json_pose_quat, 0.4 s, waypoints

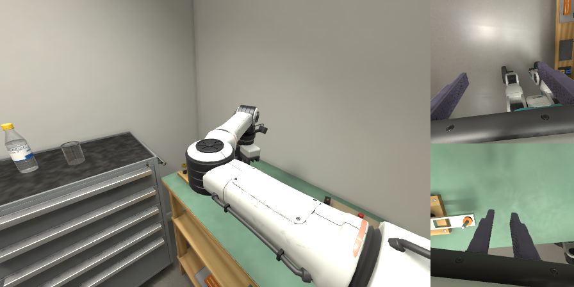R 513 -494 140, 3 1 -100, -96 28 -3, 29. L 409 163 319, 0 0 -100, 0 -100 0, 128. Base. Head -40 25. Camera 141 -59 561, 70 -58 -42, -64 -77 0
{"right": {"position": [0.513, -0.494, 0.140], "rotation": [0.014, -0.601, 0.799, -0.007], "gripper": 0.029}, "left": {"position": [0.409, 0.163, 0.319], "rotation": [0.000, -1.000, -0.001, 0.001], "gripper": 0.128}, "base": [0.000, 0.000, 0.000], "head": [-0.696, 0.437]}

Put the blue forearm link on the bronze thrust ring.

{"right": {"position": [0.396, -0.523, 0.122], "rotation": [0.006, -0.445, 0.896, -0.003], "gripper": 0.049}, "left": {"rotation": [0.000, -1.000, -0.001, 0.000]}}
